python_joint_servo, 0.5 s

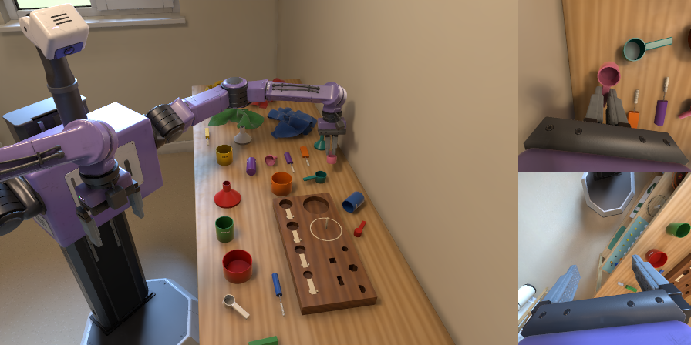R joints 149 39 69 117 103 109 -147, 343 -104 273, 0 0 -100, 0 100 0, 94. L joints 145 88 35 62 -47 -104 132, 419 692 68, 15 -10 -98, -80 -60 -6, 12. Torso joints 692. Base. Camera 930 -349 844, -50 61 -61, 78 63 0
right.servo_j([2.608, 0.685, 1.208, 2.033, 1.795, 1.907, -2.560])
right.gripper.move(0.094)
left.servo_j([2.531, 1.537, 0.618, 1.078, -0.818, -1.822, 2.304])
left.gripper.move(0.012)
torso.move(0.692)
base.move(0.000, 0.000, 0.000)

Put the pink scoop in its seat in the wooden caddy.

left.servo_j([2.599, 1.570, 0.668, 1.437, -0.848, -1.932, 1.944])
left.gripper.move(0.000)
